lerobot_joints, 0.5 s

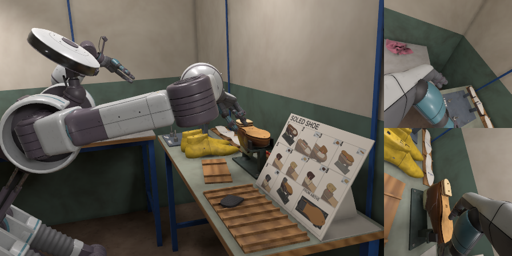R joints 138 28 -91 110 55 -75 28, 784 41 213, 42 -37 -83, 67 74 1, 45, tips 22 13 153, 21 103 155, 9 55 93. L joints -30 55 118 127 86 -92 106, 358 664 395, 77 -29 -58, -12 -94 31, 119, tips 21 14 152, 30 -130 154, 6 -130 154. Torso joints 293. Base. Camera 383 -1265 531, 15 96 -23, 98 -17 -6
{"right_j1.pos": 138.3, "right_j2.pos": 28.1, "right_j3.pos": -91.4, "right_j4.pos": 109.6, "right_j5.pos": 54.7, "right_j6.pos": -75.4, "right_j7.pos": 28.0, "right_grip.pos": 38, "right_thumb_x.pos": 21.7, "right_thumb_y.pos": 13.2, "right_thumb_z.pos": 153.2, "right_index_x.pos": 21.2, "right_index_y.pos": 103.1, "right_index_z.pos": 155.0, "right_middle_x.pos": 8.7, "right_middle_y.pos": 54.6, "right_middle_z.pos": 92.7, "left_j1.pos": -30.2, "left_j2.pos": 55.4, "left_j3.pos": 118.5, "left_j4.pos": 127.1, "left_j5.pos": 86.0, "left_j6.pos": -92.2, "left_j7.pos": 105.8, "left_grip.pos": 100, "left_thumb_x.pos": 21.4, "left_thumb_y.pos": 13.5, "left_thumb_z.pos": 151.9, "left_index_x.pos": 29.9, "left_index_y.pos": -129.6, "left_index_z.pos": 153.6, "left_middle_x.pos": 5.8, "left_middle_y.pos": -130.1, "left_middle_z.pos": 154.5, "t1.pos": 293.1, "forward.pos": 0.0, "left.pos": 0.0, "turn_left.pos": 0.0}

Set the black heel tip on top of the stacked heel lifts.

{"right_j1.pos": 135.9, "right_j2.pos": 43.4, "right_j3.pos": -91.9, "right_j4.pos": 118.3, "right_j5.pos": 60.6, "right_j6.pos": -56.6, "right_j7.pos": 4.3, "right_grip.pos": 38, "right_thumb_x.pos": 21.6, "right_thumb_y.pos": 13.1, "right_thumb_z.pos": 153.1, "right_index_x.pos": 21.2, "right_index_y.pos": 103.3, "right_index_z.pos": 154.9, "right_middle_x.pos": 7.9, "right_middle_y.pos": 54.6, "right_middle_z.pos": 92.9, "left_j1.pos": -30.2, "left_j2.pos": 55.4, "left_j3.pos": 118.4, "left_j4.pos": 127.3, "left_j5.pos": 85.9, "left_j6.pos": -92.2, "left_j7.pos": 105.9, "left_grip.pos": 100, "left_thumb_x.pos": 21.3, "left_thumb_y.pos": 13.5, "left_thumb_z.pos": 151.9, "left_index_x.pos": 29.9, "left_index_y.pos": -129.6, "left_index_z.pos": 153.6, "left_middle_x.pos": 5.7, "left_middle_y.pos": -130.1, "left_middle_z.pos": 154.5, "t1.pos": 294.3, "forward.pos": 0.1, "left.pos": -0.1, "turn_left.pos": 0.0}
